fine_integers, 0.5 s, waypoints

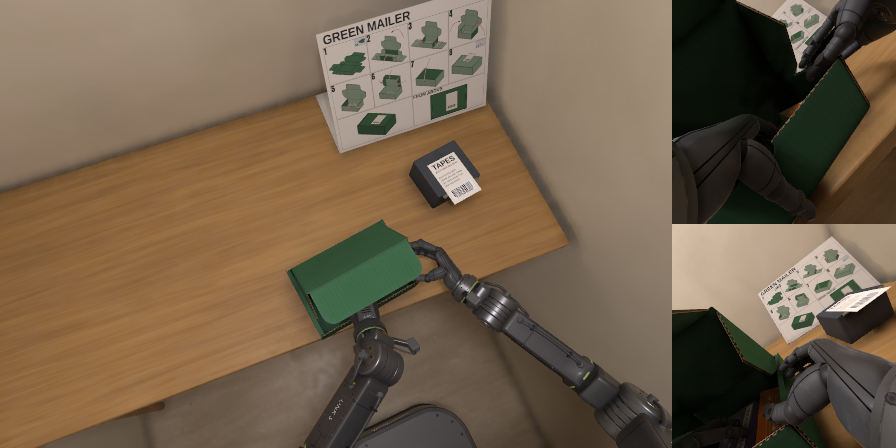R 581 -130 884, 45 87 -22, 89 -46 2, 45, tips 13 11 104, 17 68 105, 3 68 105, -10 68 102, -23 69 92. L 550 -14 832, 25 -4 -97, -94 21 -25, 81, tips 13 10 103, 19 -84 106, 4 -90 105, -11 -90 102, -23 -88 86. Base. Camera 425 103 1788, 31 -13 -94, -40 -92 0
58100,-13015,88352,-17415,-10792,-14121,4452,1303,1080,10402,1740,6780,10524,330,6805,10543,-1036,6790,10247,-2274,6930,9160,55008,-1421,83179,-18458,23077,-2845,8060,1291,1040,10317,1887,-8395,10561,361,-8955,10512,-1068,-9045,10247,-2318,-8762,8586,0,0,0

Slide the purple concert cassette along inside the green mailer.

58134,-13102,88243,-17397,-10831,-14138,4472,889,1122,10427,1737,6797,10525,335,6751,10536,-1039,6824,10245,-2267,6926,9145,54915,-185,82813,-18572,23090,-2666,8060,1283,1049,10313,1541,-7574,10652,334,-9002,10575,-1065,-8960,10248,-2312,-8779,8600,-7,1,0
